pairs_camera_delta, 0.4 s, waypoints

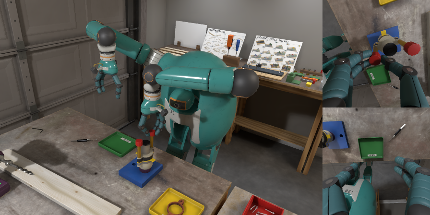R -222 -65 1095, -4 89 46, -82 -29 49, 79, tips 0 -49 145, 12 48 146, -12 48 147. L -38 94 988, -4 89 46, -81 24 -53, 15, tips 0 16 145, 12 -16 146, -12 -16 146. Base. Camera 721, 4 -89 -45

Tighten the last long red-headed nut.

R: position x=+0 y=+0 z=+0 grip=+1 thumb thumb_x=+0 thumb_y=+0 thumb_z=+0 index index_x=+0 index_y=+0 index_z=+0 middle middle_x=+0 middle_y=+0 middle_z=+0 | L: position x=-1 y=-2 z=+2 rotation rx=-2.4 ry=+49.0 rz=+25.0 grip=-15 thumb thumb_x=+0 thumb_y=-17 thumb_z=-8 index index_x=+0 index_y=+12 index_z=-5 middle middle_x=+0 middle_y=+12 middle_z=-5 | base forward=+0 left=+0 turn_left=+0.0
